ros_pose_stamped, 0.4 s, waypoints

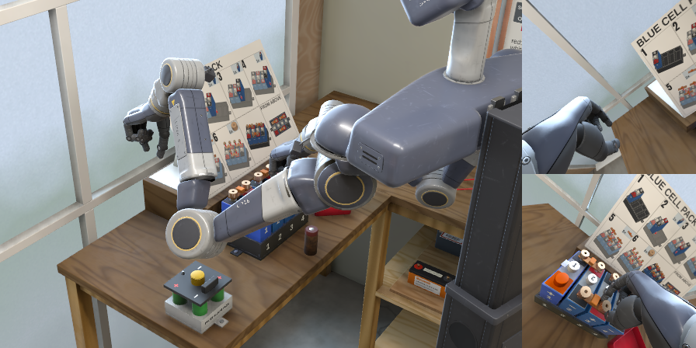R 491 13 145, 0 0 -100, 96 28 0, 1, tips 5 36 124, 25 58 125, 7 45 70, -10 42 62, -21 41 56. L 547 334 324, 0 0 -100, -97 -26 0, 14, tips 15 -26 125, 15 -67 125, 6 -44 74, -10 -40 66, -22 -39 59. Base. Camera -666 954 1085, 68 -51 -52, -60 -80 1
right_pose: {position: {x: 0.4910, y: 0.0131, z: 0.1445}, orientation: {x: 0.598, y: 0.801, z: 0.001, w: 0.000}}
right_gripper: {position: 0.0006}
right_thumb: {thumb_x: 0.0053, thumb_y: 0.0359, thumb_z: 0.1240}
right_index: {index_x: 0.0248, index_y: 0.0579, index_z: 0.1251}
right_middle: {middle_x: 0.0069, middle_y: 0.0451, middle_z: 0.0696}
right_ring: {ring_x: -0.0102, ring_y: 0.0421, ring_z: 0.0619}
right_little: {little_x: -0.0214, little_y: 0.0407, little_z: 0.0561}
left_pose: {position: {x: 0.5467, y: 0.3339, z: 0.3237}, orientation: {x: -0.794, y: 0.608, z: -0.001, w: 0.002}}
left_gripper: {position: 0.0138}
left_thumb: {thumb_x: 0.0154, thumb_y: -0.0265, thumb_z: 0.1246}
left_index: {index_x: 0.0153, index_y: -0.0669, index_z: 0.1252}
left_middle: {middle_x: 0.0065, middle_y: -0.0436, middle_z: 0.0741}
left_ring: {ring_x: -0.0097, ring_y: -0.0400, ring_z: 0.0658}
left_little: {little_x: -0.0215, little_y: -0.0388, little_z: 0.0594}
base: {forward: 0.0000, left: 0.0000, turn_left: 0.000}

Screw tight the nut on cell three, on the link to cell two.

right_pose: {position: {x: 0.4902, y: 0.0135, z: 0.1445}, orientation: {x: 0.598, y: 0.801, z: 0.000, w: 0.000}}
right_gripper: {position: 0.0075}
right_thumb: {thumb_x: 0.0036, thumb_y: 0.0305, thumb_z: 0.1236}
right_index: {index_x: 0.0272, index_y: 0.0613, index_z: 0.1240}
right_middle: {middle_x: 0.0069, middle_y: 0.0450, middle_z: 0.0688}
right_ring: {ring_x: -0.0102, ring_y: 0.0421, ring_z: 0.0620}
right_little: {little_x: -0.0210, little_y: 0.0408, little_z: 0.0560}
left_pose: {position: {x: 0.5465, y: 0.3341, z: 0.3237}, orientation: {x: -0.794, y: 0.608, z: -0.001, w: 0.002}}
left_thumb: {thumb_x: 0.0155, thumb_y: -0.0263, thumb_z: 0.1247}
left_index: {index_x: 0.0151, index_y: -0.0668, index_z: 0.1251}
left_middle: {middle_x: 0.0064, middle_y: -0.0436, middle_z: 0.0738}
left_ring: {ring_x: -0.0097, ring_y: -0.0402, ring_z: 0.0657}
left_little: {little_x: -0.0211, little_y: -0.0388, little_z: 0.0587}
